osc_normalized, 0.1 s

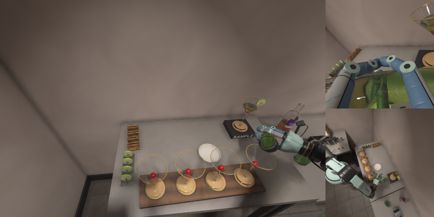R 465 -278 223, 76 63 -15, 26 -50 -83, 6, tips 0 -3 144, 7 3 145, -20 12 144. Base. Camera 54 203 751, 75 -6 -66, -8 -100 0

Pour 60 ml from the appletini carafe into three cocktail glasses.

[0.001, -0.003, 0.007, -0.022, -0.024, 0.000, 0.72, 0.000, 0.000, 0.000, 0.000, 0.000, 0.000, 0.000, 0.000, 0.000, 0.000, 0.000, 0.000]
